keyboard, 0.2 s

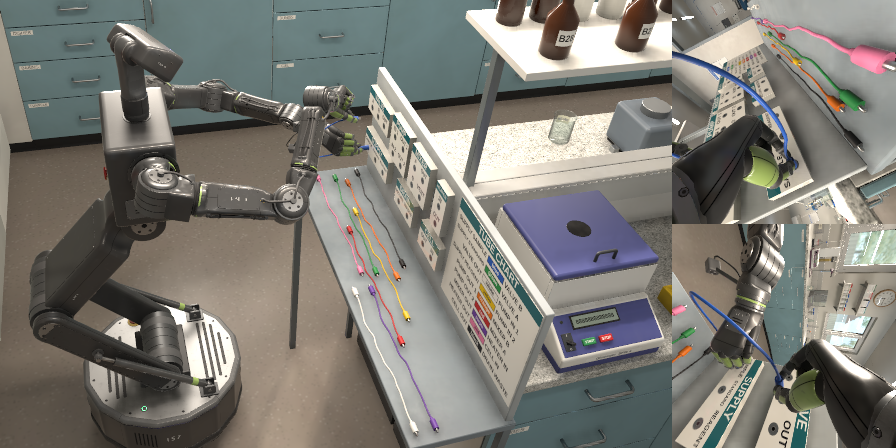R 127 1116 1751, 74 64 21, -28 1 96, 2, tips 15 36 124, 16 59 125, 6 45 63, -10 43 56, -22 42 51. L 159 1260 1806, 92 26 28, -29 0 96, 0, tips 16 -36 124, 16 -54 124, 6 -44 67, -10 -42 60, -21 -40 54. Base. Camera 1373, 5 66 75, 100 -7 0

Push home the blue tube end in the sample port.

R> d4 w1 x2 L> a1 r1 s1
